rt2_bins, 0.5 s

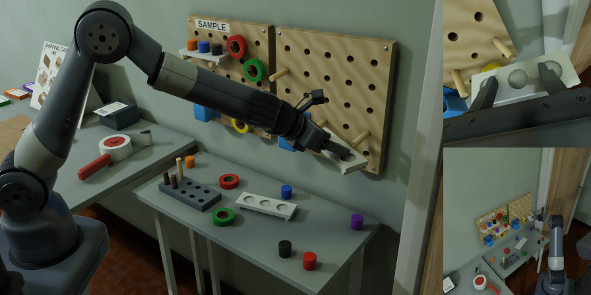R 311 -633 283, 45 -68 -58, -85 -52 -5, 69. Camera -618 -588 793, 85 20 -48, 19 -98 -8

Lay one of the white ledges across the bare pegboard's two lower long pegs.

0 178 121 150 132 139 195 118
